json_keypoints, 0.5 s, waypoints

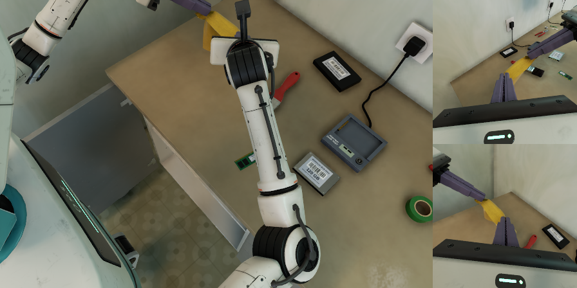R 629 158 1101, 59 60 -55, 71 -70 -1, 2. L 628 289 1102, 65 -55 -53, -64 -77 1, 2. Camera 206 -214 1640, 32 33 -89, 75 -66 2
{"right": {"points": [558.3, 86.2, 1166.9, 620.9, 165.4, 1101.2, 636.4, 150.0, 1101.0]}, "left": {"points": [550.5, 355.1, 1165.3, 621.2, 281.0, 1101.8, 635.2, 297.7, 1101.7]}}

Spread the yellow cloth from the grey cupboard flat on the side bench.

{"right": {"points": [510.5, 88.5, 1091.4, 571.4, 165.1, 1021.2, 585.7, 151.1, 1021.1]}, "left": {"points": [500.2, 353.9, 1085.0, 571.7, 280.9, 1021.2, 585.4, 297.5, 1021.2]}}
